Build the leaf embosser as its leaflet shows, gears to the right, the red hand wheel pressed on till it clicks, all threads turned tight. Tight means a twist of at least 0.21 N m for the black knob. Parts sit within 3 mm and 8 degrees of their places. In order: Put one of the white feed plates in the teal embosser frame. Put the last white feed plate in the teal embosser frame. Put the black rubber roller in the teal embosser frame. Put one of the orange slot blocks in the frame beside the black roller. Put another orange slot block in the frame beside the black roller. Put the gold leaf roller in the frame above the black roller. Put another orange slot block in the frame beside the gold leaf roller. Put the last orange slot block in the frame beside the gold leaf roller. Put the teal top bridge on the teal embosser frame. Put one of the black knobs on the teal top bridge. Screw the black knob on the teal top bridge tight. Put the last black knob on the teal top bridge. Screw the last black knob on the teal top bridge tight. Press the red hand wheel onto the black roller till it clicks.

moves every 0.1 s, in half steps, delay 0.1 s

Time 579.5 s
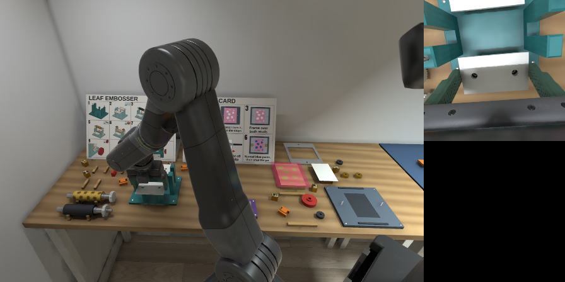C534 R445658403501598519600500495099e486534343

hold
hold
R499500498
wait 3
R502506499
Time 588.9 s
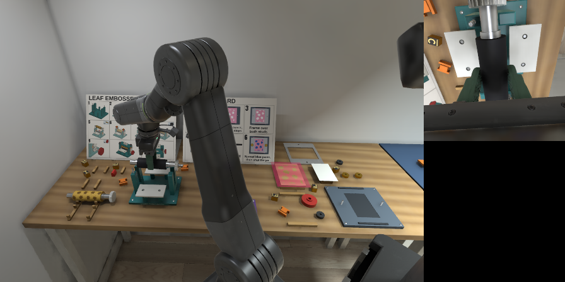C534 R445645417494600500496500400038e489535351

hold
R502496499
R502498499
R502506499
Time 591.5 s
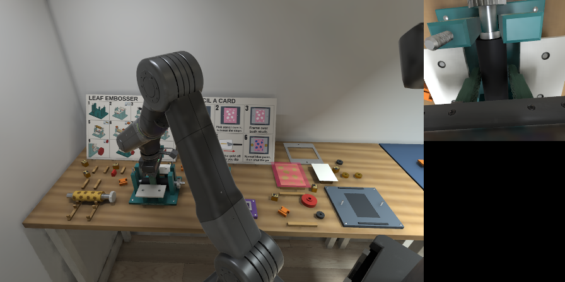C534 R445667417500600500496500400040e479543361

R501498497
hold
hold
hold
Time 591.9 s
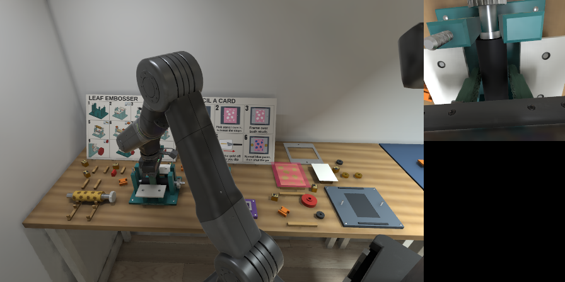C534 R445667417500600500496500400041e479543361

hold
hold
R499498498
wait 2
R502500499
hold
R502490499
R501472497
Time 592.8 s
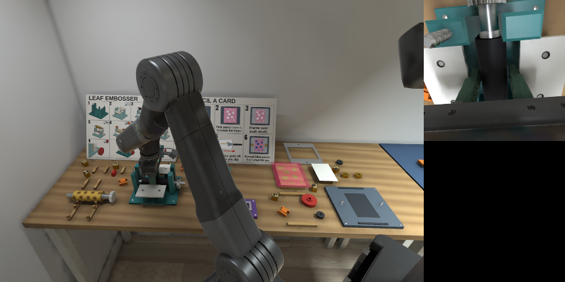C534 R445667417500600500496500400041e479543361

R501456497
R502446499
R500432500
R500414500500498500500
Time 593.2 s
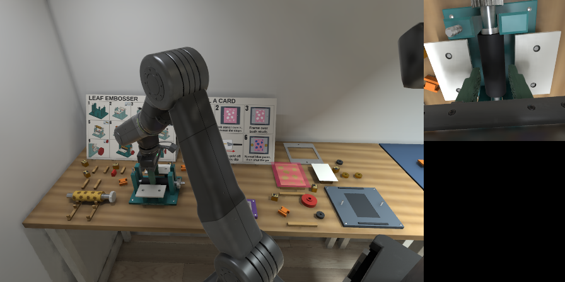C534 R445657417500600500496500400041e484539356

R494422517500492500497
R482454552500482500500
R470488578499476498500
R464508589500476500500
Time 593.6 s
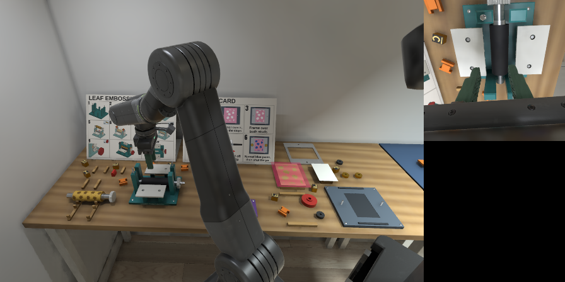C534 R442643425500600500506500400041e483540359

R459518587501476502500
R454524583501474502500
R441530561501474502500
R427534529501476502500
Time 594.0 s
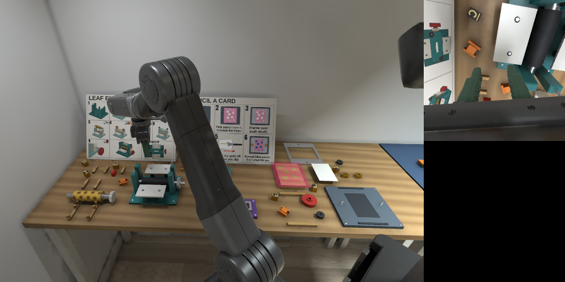C534 R432648444500600499525499403038e473552372

R421532489502480499500
R429528451502490499500
R441526428501496502500
R450528420
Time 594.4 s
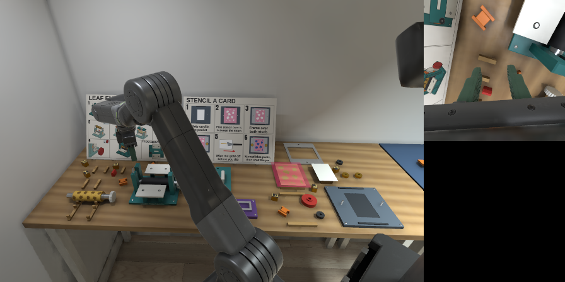C534 R417654441501600500536499407038e465557372

R463530434
R479534461
R494526485
R500512496
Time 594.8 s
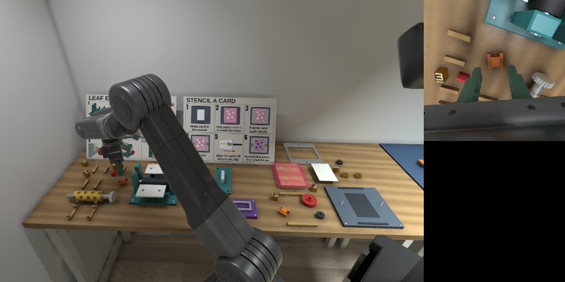C534 R409662428500600500536500407038e461557366

hold
hold
hold
R503524501
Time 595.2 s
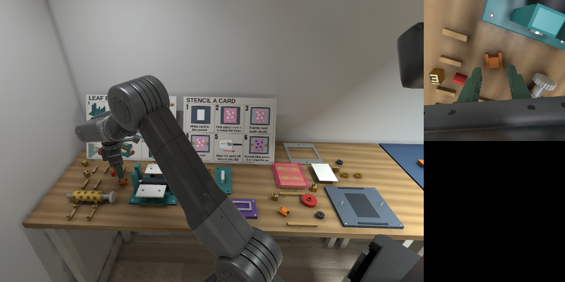C534 R408663427500600500536500407038e460557367

R503548501
R502550499
R502534499
R503518498
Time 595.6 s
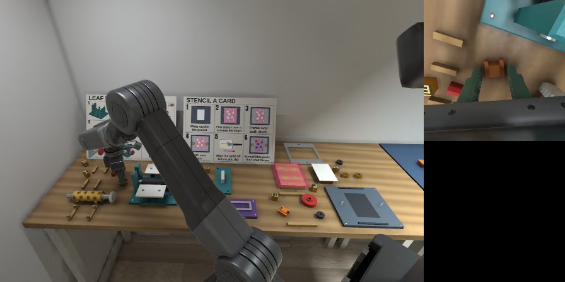C534 R408673427500600500536500407038e457561369

hold
R502498499
R500498500500498500481
hold
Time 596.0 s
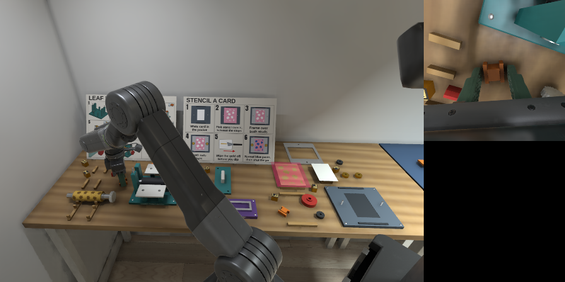C534 R408674427500600500537500407038e457562369

R502498499
hold
hold
hold
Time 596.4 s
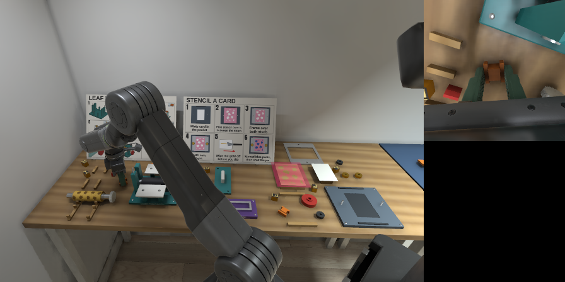C534 R408674427500600500537500407028e457562369

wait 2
R502472499500496500500
R502448499500490500500
R502440499501480502500
R502444499500470500500
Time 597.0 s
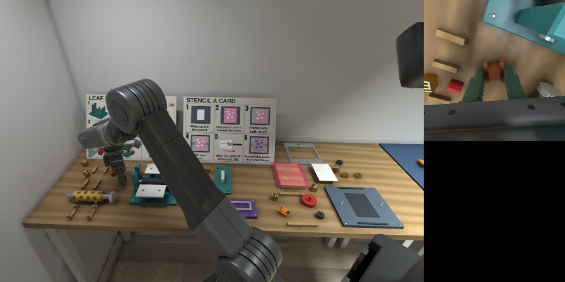C534 R408667427500600500542500409028e460558367

R502444499500464500500
R502446499500464500500
R505444497500464500500
R507446496500464500500
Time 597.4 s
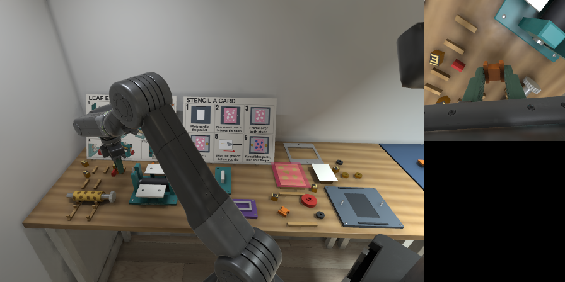C534 R409655427500600500565500424028e463553364

R515448494500464500500
R523454488500466500500
R532462483500466500500
R540468481500464500500
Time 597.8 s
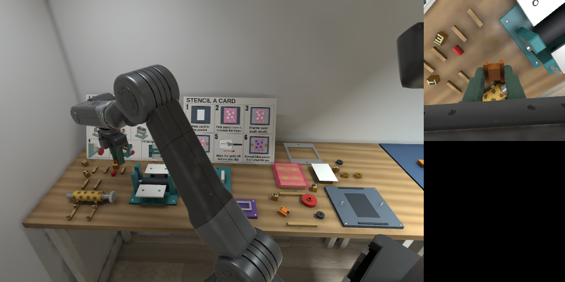C534 R412644425499600500583501444028e469548360

R543472479500464500500
R545472478499464498500
R545472478499464498500
R542476480500464500500
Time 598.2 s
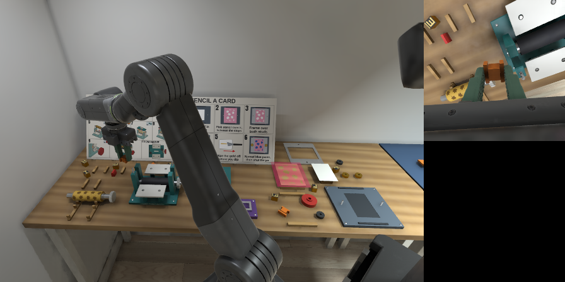C534 R420639422500600500594500466028e475543356

R534496482500464500500
R525520487500468500500
R513536495500480500500
R505538497
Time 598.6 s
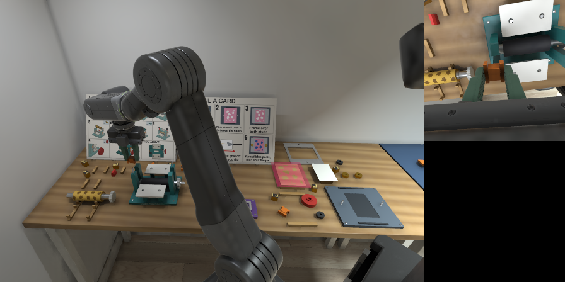C534 R428639418500600500600500495028e480540354

R502522499
hold
R502498499
hold
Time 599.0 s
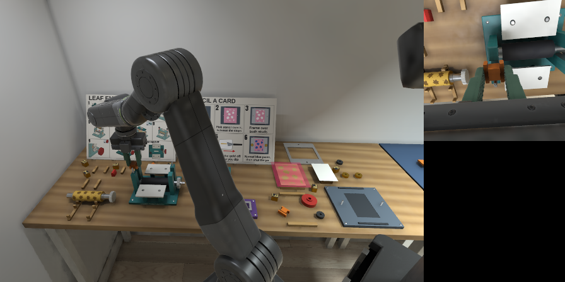C534 R428643418500600500600500496028e479540354

R501500497
R501508497
R502516499
R502520499
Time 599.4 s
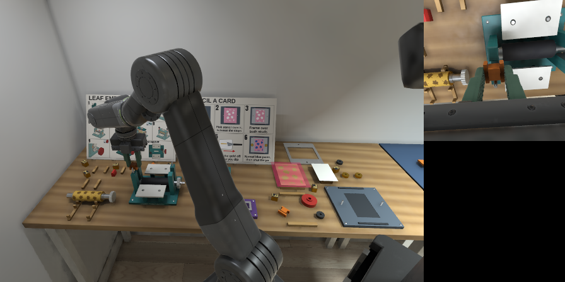C534 R428646418500600500600500496028e478541355

R502524499
R501532497501500502500
R499540498500500504500
R499542498500500504500
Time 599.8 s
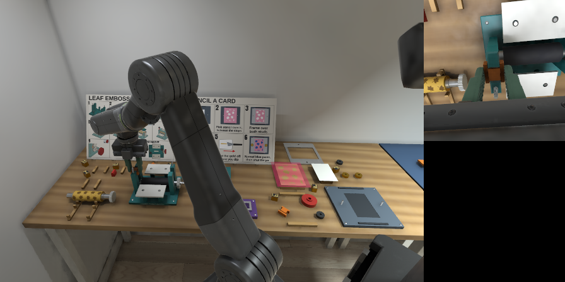C534 R428653418498600500600502496028e476543357

R499542498500500504500
R499530498
R500518500
R499508498501500497500
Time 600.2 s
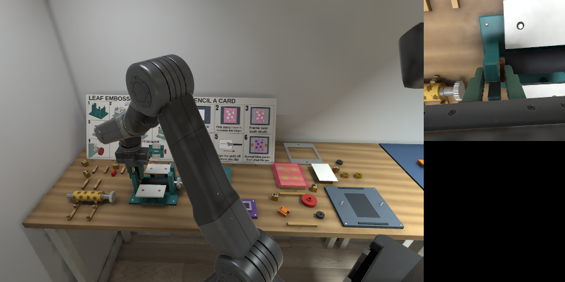C534 R428660418497600500600503496028e474545359

R499502498500500493500
hold
hold
R499500498500500500510
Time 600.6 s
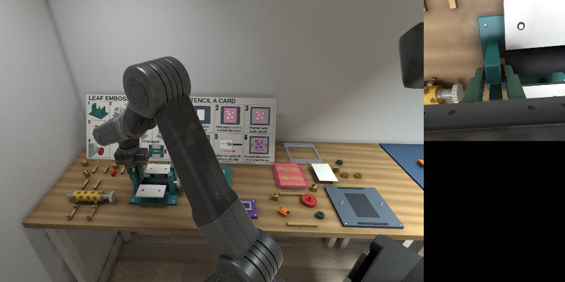C534 R428660418500600500600500496028e473545359

R499500498500500500509
hold
hold
hold
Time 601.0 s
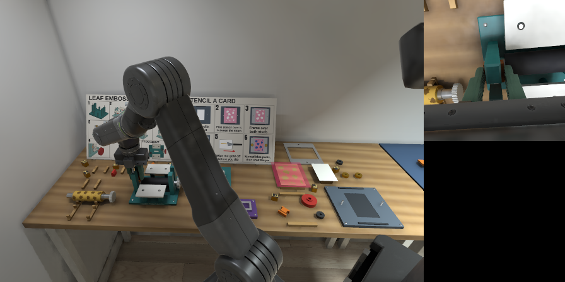C534 R428660418500600500600500496037e472545359

R502500499
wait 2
R502464499
R502426499
R503402498500504500500
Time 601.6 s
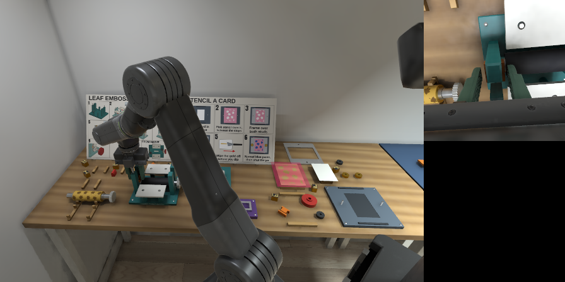C534 R427655418500600500600500496037e475543357

R504400502500508500500
R506422522500516500500
R510456545500524500500
R514508566500528500500
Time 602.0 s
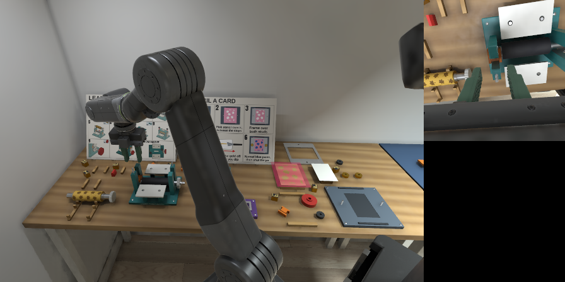C534 R428637421500600500599500487037e480540355

R516550579500528500500
R517568583500528500500
R518566582500528500500
R517566580500526500500
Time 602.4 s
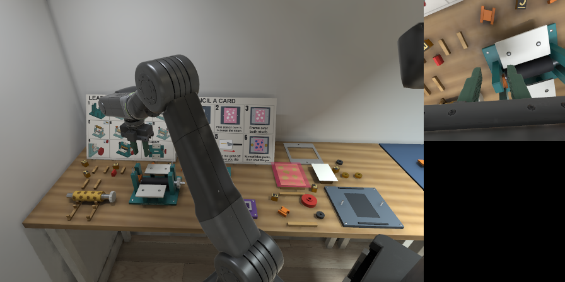C534 R432647439500600500594500466037e475550370

R516566574501524502500
R510560548503520501500
R505546520503516501500
R503524505
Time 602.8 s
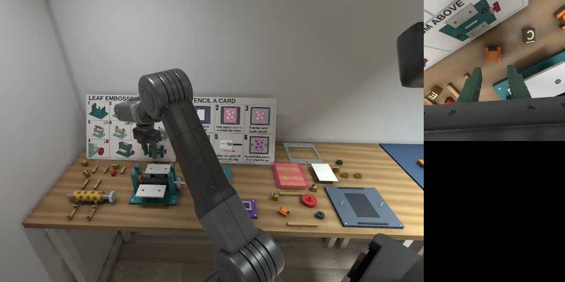C534 R434661452500600500587500450037e472559380

hold
hold
hold
R501524497
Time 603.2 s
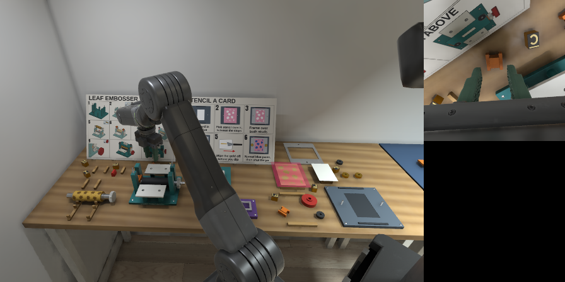C534 R434663453500600500586500448037e471559381

R501548497
R502550499
R502536499
R502518499
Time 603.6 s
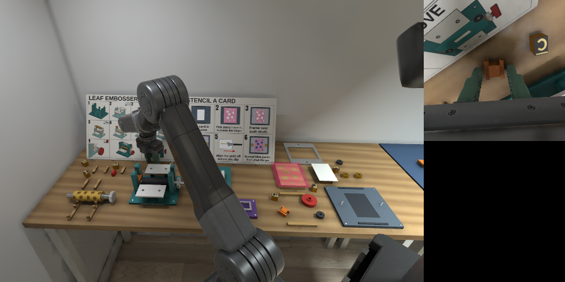C534 R435672453500600500586500448037e470562383

hold
hold
R501498497500500500481
hold
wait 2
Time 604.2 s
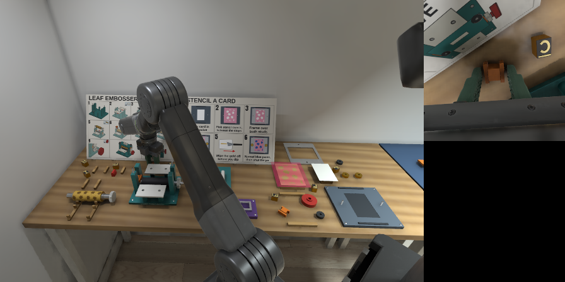C534 R434674453500600500586500448037e469563384

hold
hold
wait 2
R502462499500498500500
R502424499500494500500
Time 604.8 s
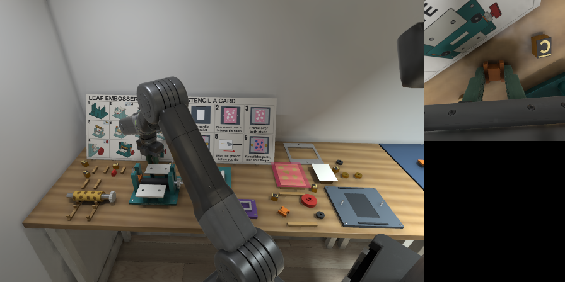C534 R435673453500600500586500449028e470562383

R502400496500488500500
R505396492500482500500
R518402475500480500500
R534414455500480500500
